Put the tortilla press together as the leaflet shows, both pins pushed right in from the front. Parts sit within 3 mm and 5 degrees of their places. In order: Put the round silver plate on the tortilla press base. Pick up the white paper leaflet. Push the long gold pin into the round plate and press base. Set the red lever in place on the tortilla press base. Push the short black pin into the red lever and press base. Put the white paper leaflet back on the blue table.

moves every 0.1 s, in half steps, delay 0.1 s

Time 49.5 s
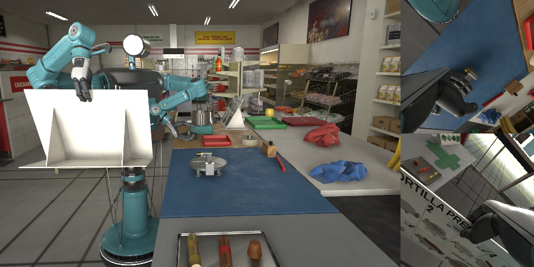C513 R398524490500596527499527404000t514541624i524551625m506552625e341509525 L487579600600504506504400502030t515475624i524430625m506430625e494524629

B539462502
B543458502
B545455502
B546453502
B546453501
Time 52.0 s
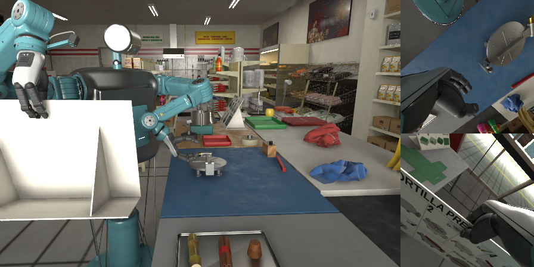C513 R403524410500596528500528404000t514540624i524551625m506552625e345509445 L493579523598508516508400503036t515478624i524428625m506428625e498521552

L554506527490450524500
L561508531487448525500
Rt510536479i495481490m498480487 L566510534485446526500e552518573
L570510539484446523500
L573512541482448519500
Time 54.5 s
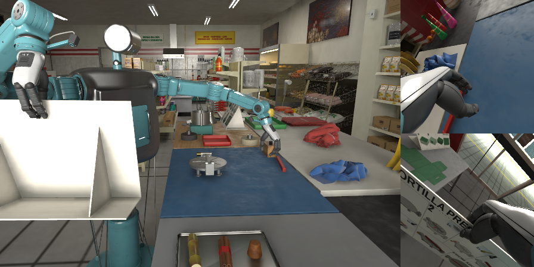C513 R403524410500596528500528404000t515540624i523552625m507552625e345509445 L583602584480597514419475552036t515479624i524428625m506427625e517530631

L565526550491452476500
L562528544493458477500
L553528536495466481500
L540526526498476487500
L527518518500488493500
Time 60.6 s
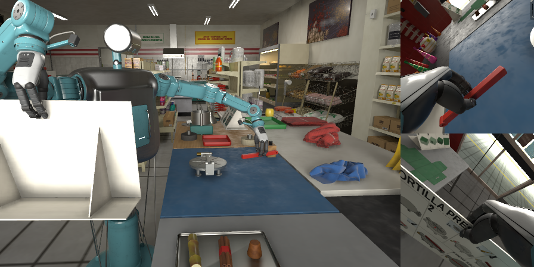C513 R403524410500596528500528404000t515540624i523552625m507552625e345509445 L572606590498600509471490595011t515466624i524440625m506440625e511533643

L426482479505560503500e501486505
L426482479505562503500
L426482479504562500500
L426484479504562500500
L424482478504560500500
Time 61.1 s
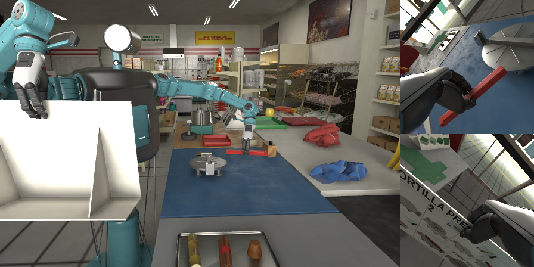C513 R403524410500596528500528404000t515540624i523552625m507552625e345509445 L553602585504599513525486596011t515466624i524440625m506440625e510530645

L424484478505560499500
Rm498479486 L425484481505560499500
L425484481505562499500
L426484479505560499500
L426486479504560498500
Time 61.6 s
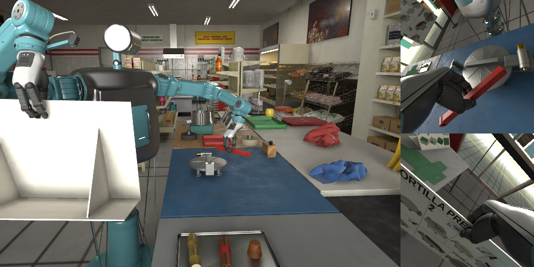C513 R403524410500596528500528404000t515540624i523552625m506552625e345509445 L534598579514598513571481567011t515466624i524440625m506440625e510529645

Rm499481487 L425486481502560497500
L425488481502560497500e510500483
L429492483502556497500e512502477
L435496485502548497500e511506478
L444500488501538498500e509508477
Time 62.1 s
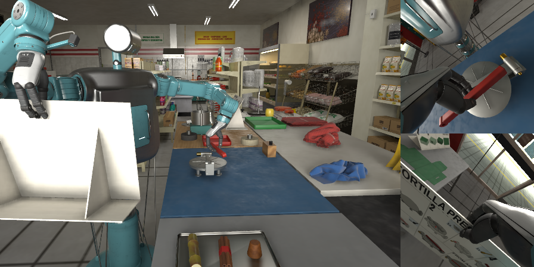C513 R403524410500596528500528404000t515540624i523552625m506552625e346509445 L515595574523597505595476522011t515466624i524440625m506440625e513530641

L459502490500526500500
L474504494500514500500
L486504496
hold
Li498511496m499510495
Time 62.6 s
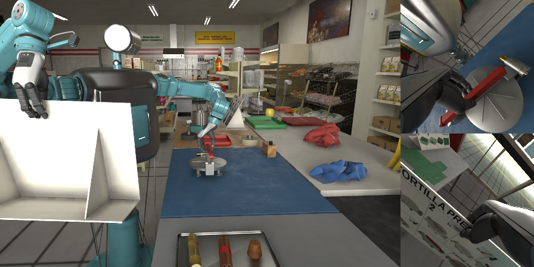C513 R403524410500596528500528404000t515540624i523552625m506552625e345509445 L507596572525597502597475506011t515466624i524440625m506440625e514532638

hold
hold
hold
L498504503501502503500t502480492
L497510505501502505500
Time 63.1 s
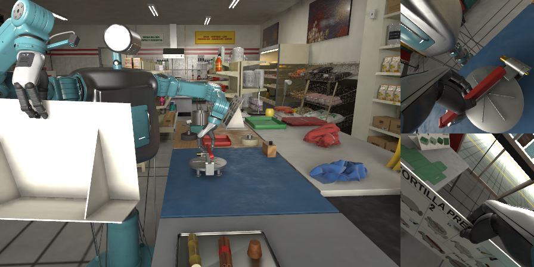C513 R403524410500596528500528404000t515540624i523552625m506552625e345509445 L507596572524597502597475506011t515466624i523440625m506440624e514532638

L497514505501502505500
L496514502
L491510499t502479492i498512495m500510495
L488504497
L487502499
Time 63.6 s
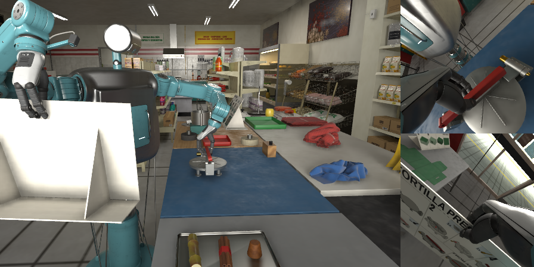C513 R403524410500596528500528404000t515540624i523552625m506552625e345509445 L506599573522598502598478504011t515466624i523440625m506440624e514533638

L487502499500500504500t502478491m500511495
L495504501499500513500t502477491i499513495
L504508500497500524500
L511510502499500530500t500477491i498513495
L513512501500500528500
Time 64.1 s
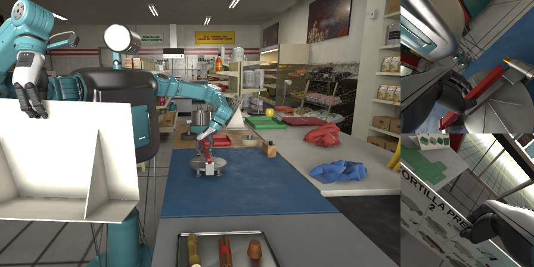C513 R403524410500596528500528404000t515540624i523552625m506552625e345509445 L504601573510600501599490505011t517466624i524440625m507441624e514534637

L512512500499500521500
L510510499499500513500t500478491i498512495m498510495
L506506497
L503504495t501479492i498511496m499510495
hold
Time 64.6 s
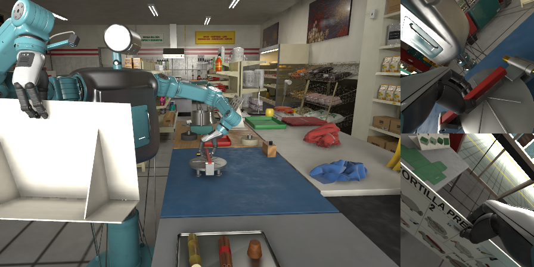C513 R403524410500596528500528404000t515540624i523552625m506552625e345509445 L506603572496600501600504505011t515466624i523441624m506441624e515537634

Lt502477491i498512496
hold
hold
hold
L501502498t501488497i499506498m500505498
Lt500499500i499500500m500501500
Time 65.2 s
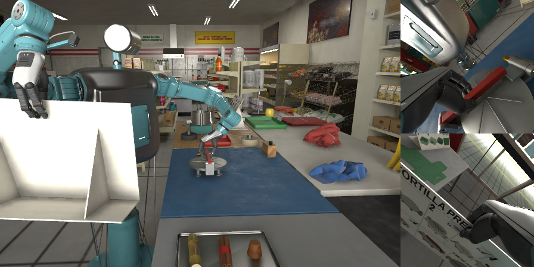C513 R403524410500596528500528404000t515540624i523552625m506552625e345509445 L506603572496600501600504504011t515466624i523440625m506440624e515537634

Lt500501500i500499500m500499500
L500504500t500501500i500499500m500499500
Lt500502500i500498500m500498500
Lt500502500i500497500m500497500
L500500500t500509500i500491500m500491500
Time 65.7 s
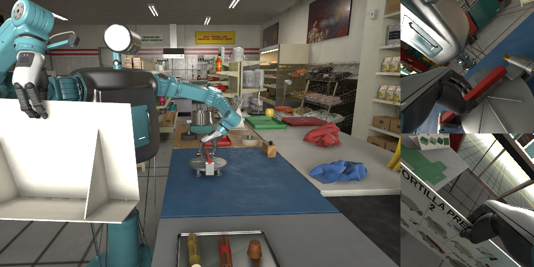C513 R403524410500596528500528404000t515540624i523552625m506552625e345509445 L506604572496600501600504505017t515469624i523438625m507438625e515537633

Lt500509500i500491500m500491500
hold
hold
L500492500
L502482501
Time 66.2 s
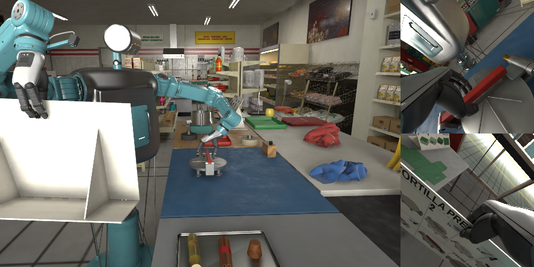C513 R403524410500596528500528404000t515540624i523552625m506552625e345509445 L506604572496600501600504505035t515478624i523428625m507428625e515537633

L504470505500492500500
L511462509502484501500
Rt508536480m499481488 L521462515502472501500
L531466523502460501500
L540476531502448501500
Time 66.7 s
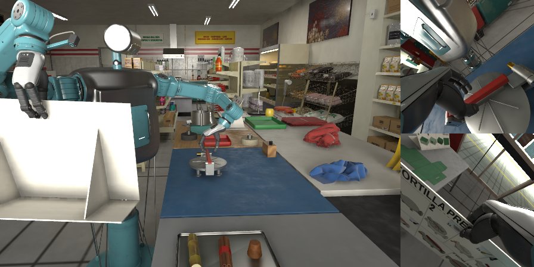C513 R403524410500596528500528404000t515540624i523552625m506552625e345509445 L509595574496600501598504520035t515478624i523428625m507428625e514534638

L549484536503442499500
L555490540503440499500
L561492543502440501500
L561494546502440501500
L563494547502440501500
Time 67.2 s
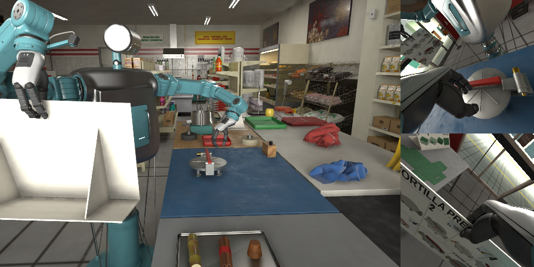C513 R403524410500596528500528404000t515540624i523552625m506552625e345509445 L523592584495600501574504567035t515478624i523428625m507428625e507527651

L565494548502440501500
L565496548502440501500
L566496549502442501500
L568496550502442501500
L568498550502440501500
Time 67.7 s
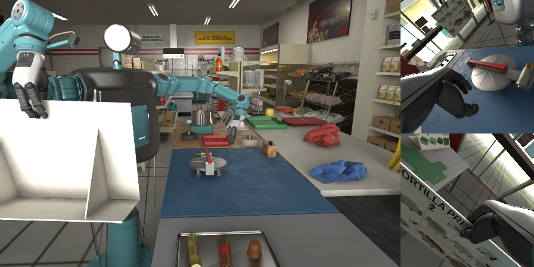C513 R403524410500596528500528404000t515540624i523552625m506552625e345509445 L540590596493600499529503596035t515478624i523428625m507428625e501521658

L568498550502440501500
L567498551501440503500
L569500552501440503500
L570500551501440503500
L570500551502440501500
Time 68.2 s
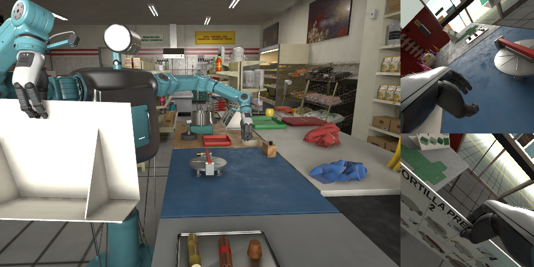C513 R403524410500596528500528404000t515540624i523552625m506552625e345509445 L559590609491600496475502597035t515478624i523428625m507428625e498518661

L570502551500440500500
L571502553499440502500
L572502552499440502500
L570504551499440502500
L568506550500440500500
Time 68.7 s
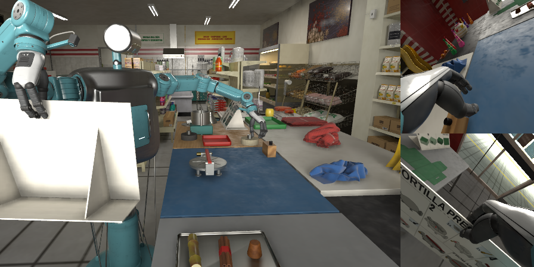C513 R403524410500596528500528404000t515540624i523552625m506552625e345509445 L577590623492599491428501569035t515478624i523428625m507428625e499519660

L569506552500440500500
L566508549499444502500
L564512545499448502500
L555514537500458500500
L544514531501470498500
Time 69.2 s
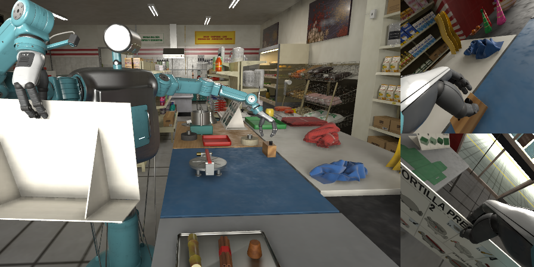C513 R403524410500596528500528404000t515540624i523552625m506552625e345509445 L595592635496599486403500525035t515478624i523428625m507428625e504525655

L530512520501484498500e520514470
L515510509
L507504504500498500500
L501504503
hold
